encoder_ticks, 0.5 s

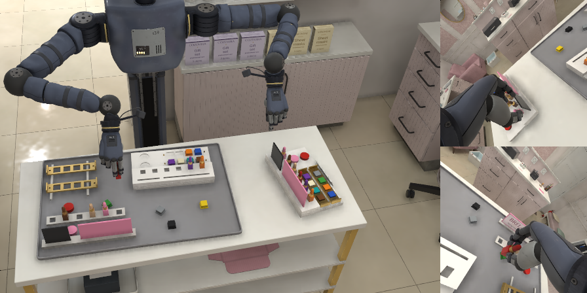R joints 83 47 -95 116 -139 76 -101, 547 -172 150, 5 -5 -100, 100 -5 5, 13, tips 15 32 124, 24 59 125, 6 60 125, -10 42 56, -22 42 51. L joints 89 92 -92 122 70 -54 31, 460 390 197, 0 0 -100, -100 10 0, 21, tips 15 -22 124, 15 -72 125, 6 -43 74, -10 -40 66, -21 -39 60. Torso joints 757. Base. Camera 1764 -155 1468, -68 19 -71, 22 97 5
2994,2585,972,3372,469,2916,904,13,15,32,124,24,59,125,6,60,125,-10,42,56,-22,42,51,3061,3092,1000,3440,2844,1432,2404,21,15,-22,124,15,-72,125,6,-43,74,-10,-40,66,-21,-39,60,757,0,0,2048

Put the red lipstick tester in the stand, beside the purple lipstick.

2971,2348,948,3357,419,3084,1061,0,17,44,120,23,52,123,6,54,122,-10,42,56,-22,42,51,3061,3093,1000,3440,2846,1432,2403,21,15,-22,124,15,-71,125,6,-44,74,-10,-40,65,-21,-39,60,757,0,0,2048
